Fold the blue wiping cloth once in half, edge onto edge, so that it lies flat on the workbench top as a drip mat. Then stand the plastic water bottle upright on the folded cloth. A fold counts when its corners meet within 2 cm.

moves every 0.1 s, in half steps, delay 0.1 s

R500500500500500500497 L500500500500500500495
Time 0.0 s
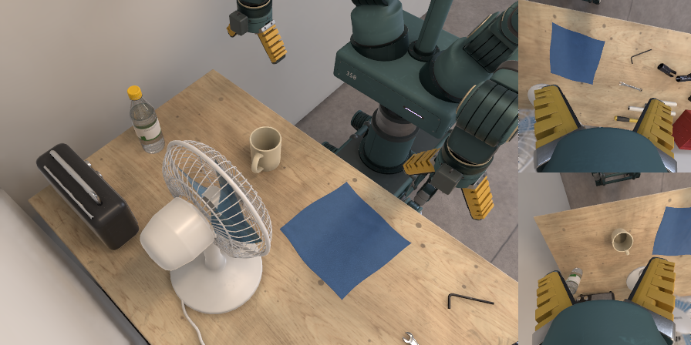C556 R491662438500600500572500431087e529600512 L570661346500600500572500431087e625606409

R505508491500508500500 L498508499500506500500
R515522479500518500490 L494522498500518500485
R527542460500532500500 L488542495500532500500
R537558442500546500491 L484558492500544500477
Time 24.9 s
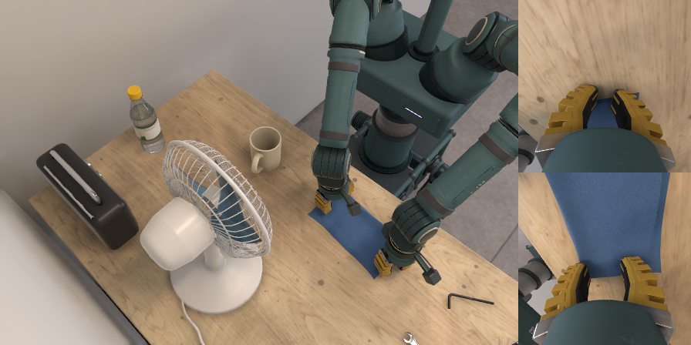C556 R537737387517598512422521440044e542638447 L566738344500600494406498466022e618634383

L500502500500500500507
hold
hold
hold
hold
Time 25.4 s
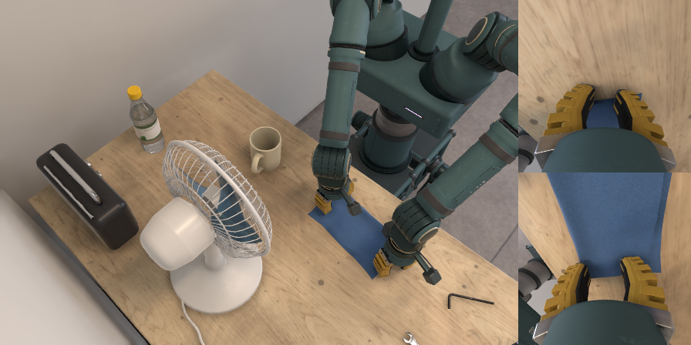C556 R537737387516598512422521440044e542638447 L566738344500600494406498466030e618634383

hold
L500498500
L498492499
L494492501499500502500
L492496501499500504500
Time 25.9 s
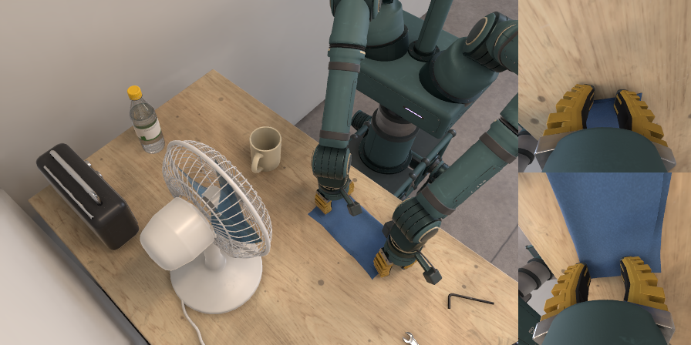C556 R537737387516598512422521440044e542638447 L566738344500600494406498466031e618634383

L496504502
L500506500
L500508500
L500508500
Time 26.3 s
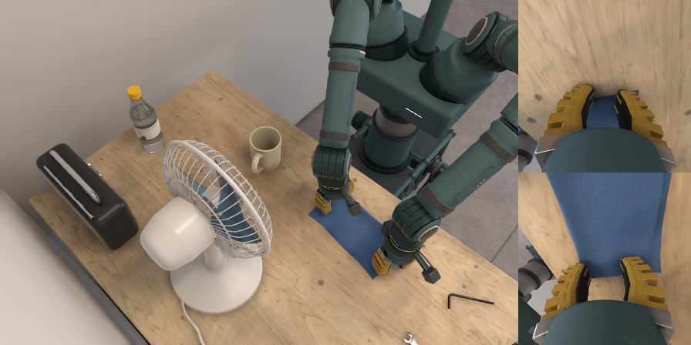C556 R537737387516598512422521440044e542638447 L565738344498600494406496466031e618634383

L500506500
L500506500
hold
hold
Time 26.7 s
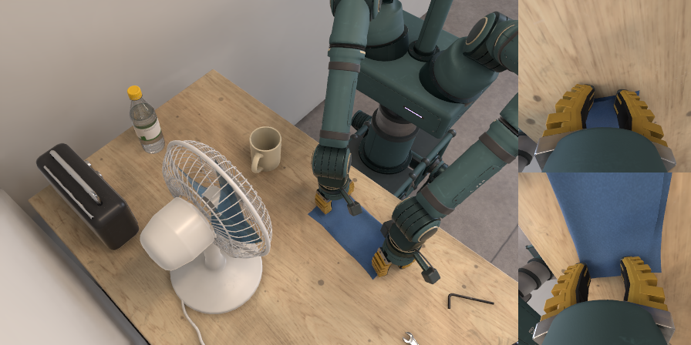C556 R537737387516598512422520440044e542638447 L565738344498600494406496466031e618634383

L500500500
hold
hold
hold
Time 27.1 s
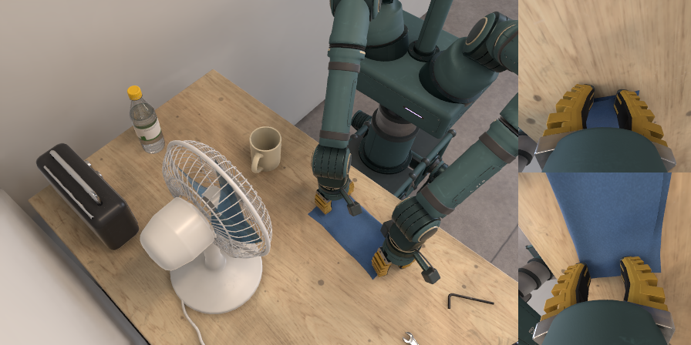C556 R537737387516598512422521440044e542638447 L565738344498600494406496466031e618634383

L500502500500500500507
L498506499
hold
hold
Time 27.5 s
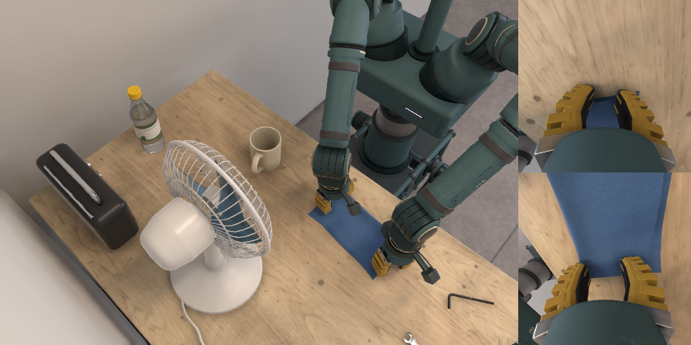C556 R537737387516598512422520440044e542638447 L565738344498600494406496466030e618634383

L500506500
hold
hold
hold
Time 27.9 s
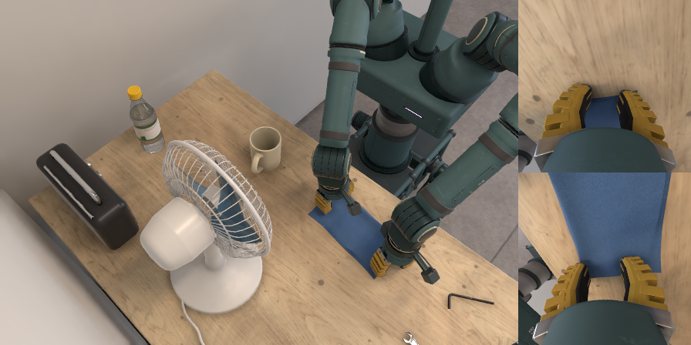C556 R537737387516598512422520440044e542638447 L565738344498600494406496466038e618634383

L500500500
hold
hold
hold
L500502500500500500507
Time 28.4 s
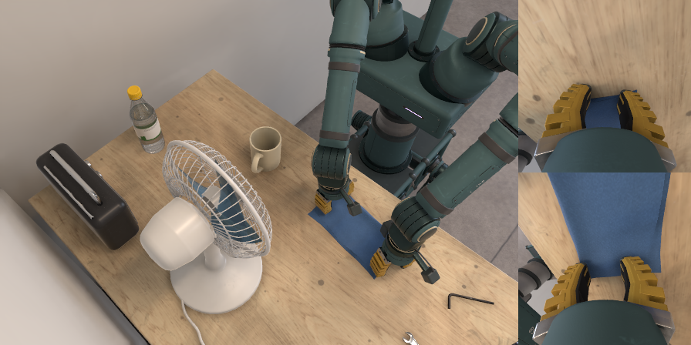C556 R537737387516598512422521440044e542638447 L565738344498600494406496466039e618634383

L500504500
L501506498
L501506498
hold
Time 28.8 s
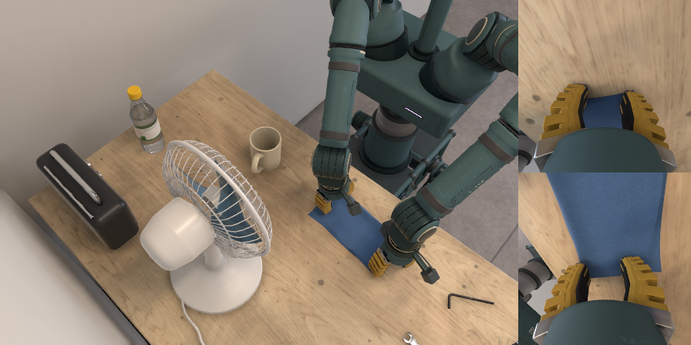C556 R537737387516598512422521440044e542638447 L565739344498600494406496466047e618634383

hold
hold
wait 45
L501494498
L500480500
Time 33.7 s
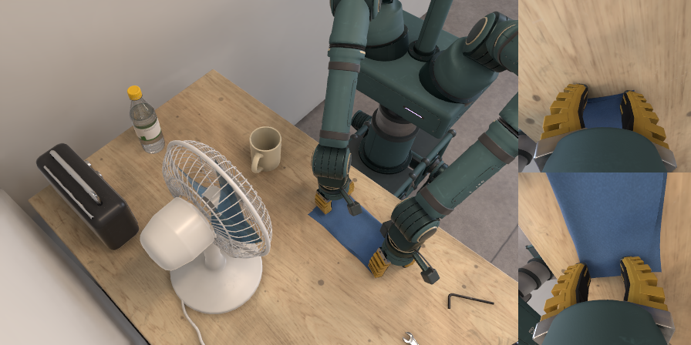C556 R537737387516598512422521440044e542638447 L565739344498600494406496466047e618634383

L496464499499500502500
L490454500
L490468500
hold
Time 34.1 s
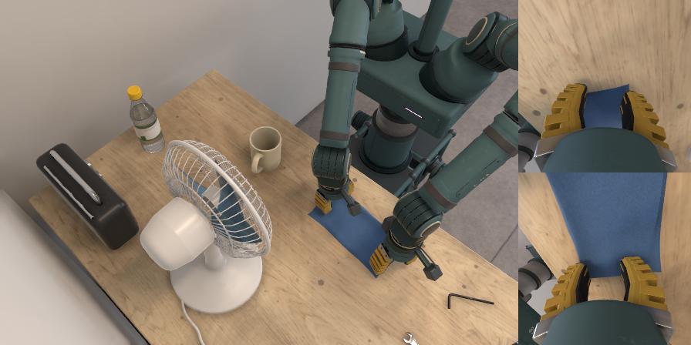C556 R537737387516598512422521440044e542638447 L564732344497600494406495466048e619631385

L498500499
R500500500500500500500
L500500500
hold
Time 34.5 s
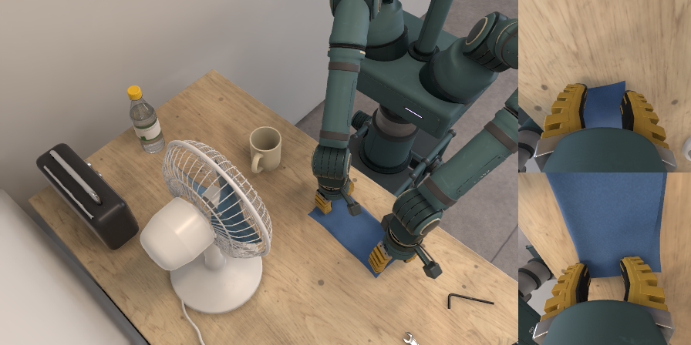C556 R537737387516598512422520440044e542637447 L563731344497600494406495466048e619630385

hold
hold
R500488500
R499472502
R494452513
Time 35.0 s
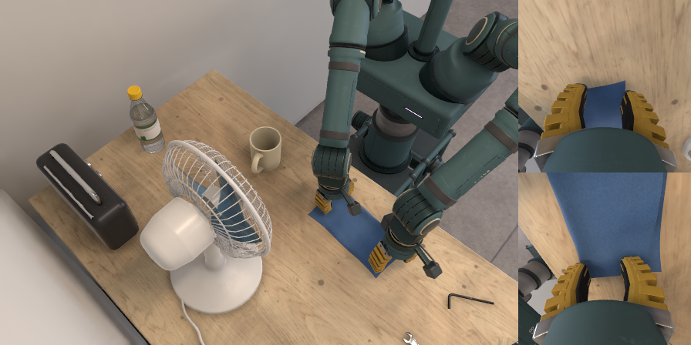C556 R537736387516598512422521440044e542637447 L563731344497600494406495466048e619630385

R491442524
R492460519
R495484509
hold
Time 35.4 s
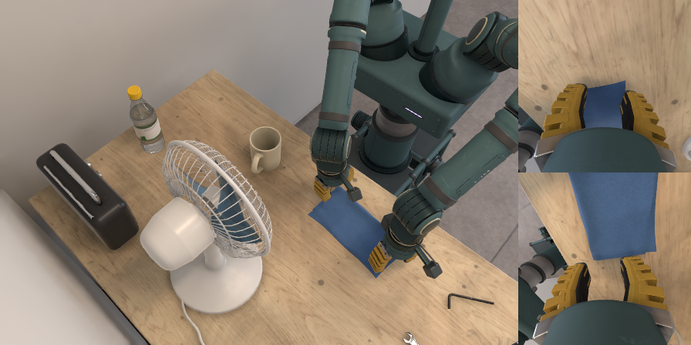C556 R536726390516598512422520440044e542630452 L563731344497600494406495466048e619630385

hold
R495494496 L504480498500496500503
R492486491500500500503 L509458495503490500514
R486478486 L519434487504486498500
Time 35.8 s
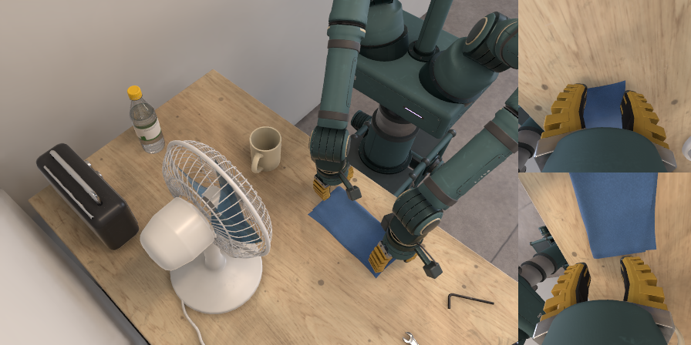C556 R535726390516598512422521440044e542630452 L564730344498600494406496465048e620630386

R480472484500500500506 L531420478504480498525
R478468482 L541416472504478498500
R480468481 L549418468506478499509
R480468481 L555424465506478499500
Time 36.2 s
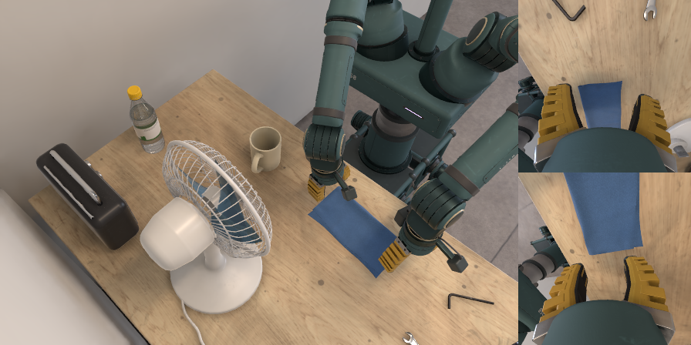C556 R531720387516598512422520440052e541630452 L569714340499600496412497453074e625623390

R480470481500500500503 L556434463506480499504
R483476486 L547448471504484498500
R489486491 L532466480503488500500
R495494496 L516484490501494498500
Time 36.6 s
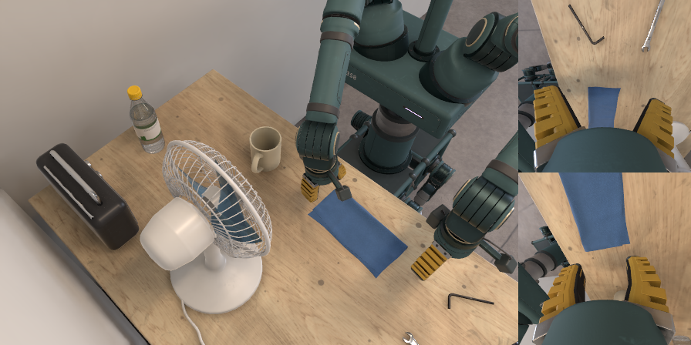C556 R527714383516598512422520440056e540631452 L580700333500600499419499441087e631619393

hold
hold
R500500500
R496498502
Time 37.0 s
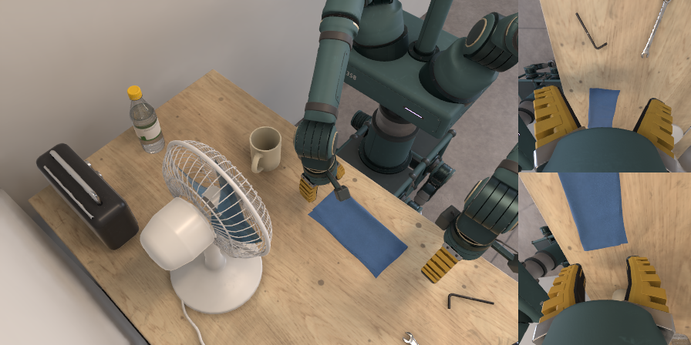C556 R527713383516598512422520440056e540632451 L582698332500600500421500439087e632619393

R482494509500494503500
R462486521501488506500
R439478533499482507500
R419470542500476510500
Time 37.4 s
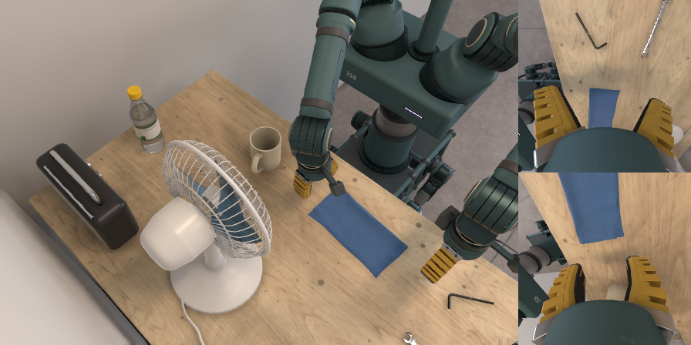C556 R522711385513598513425519436056e539630453 L582698332500600500421500439087e632619393

R410468547498472512500
R410468547498472512503
R412468547498474512500
R408468549500474513504
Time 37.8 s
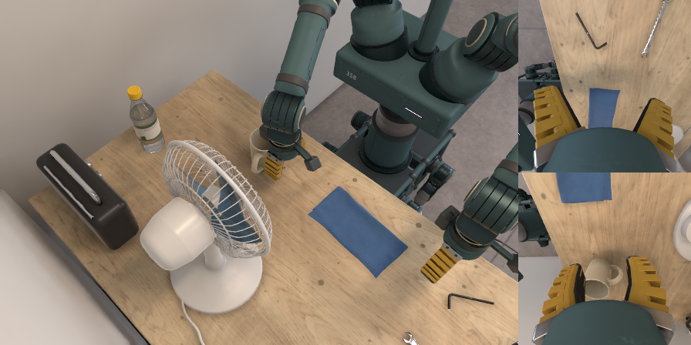C556 R504705395503599513438512423056e533625460 L582698332500600500421500439087e632619393

R411468549500474513500
R411468549500472513505
R412468547498472512500
R410468547498472512500
